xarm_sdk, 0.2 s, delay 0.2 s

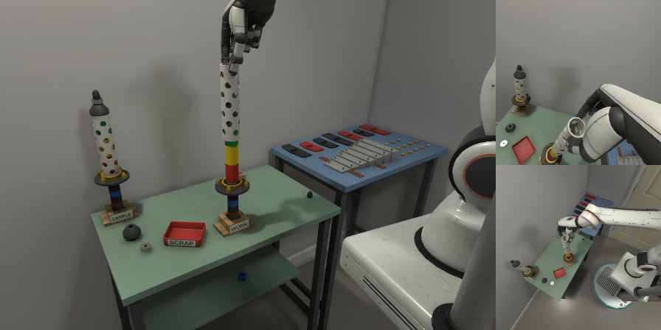R 578 274 1212, 0 20 -98, 100 -5 -1, 25, tips 22 35 176, 22 97 178, 9 64 89, -14 61 79, -31 60 72. Base. Camera -230 553 1330, 84 -34 -42, -38 -93 0
arm.set_servo_cartesian([578.3, 274.0, 1212.2, -179.7, -11.3, 87.2])
arm.set_gripper_position(156)
arm.move_thumb(21.9, 34.5, 176.0)
arm.move_index(22.0, 97.4, 177.8)
arm.move_middle(9.4, 64.2, 88.7)
arm.move_ring(-14.3, 61.0, 79.3)
arm.move_little(-31.3, 59.7, 72.3)
base.move(0.0, 0.0, 0.0)

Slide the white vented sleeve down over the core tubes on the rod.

arm.set_servo_cartesian([577.8, 273.4, 1111.6, -180.2, -12.4, 87.4])
arm.set_gripper_position(62)
arm.move_thumb(22.5, 51.7, 172.1)
arm.move_index(24.0, 80.4, 173.7)
arm.move_ring(-14.8, 60.8, 79.7)
arm.move_little(-30.8, 59.6, 72.4)
base.move(-0.1, 0.0, 0.0)
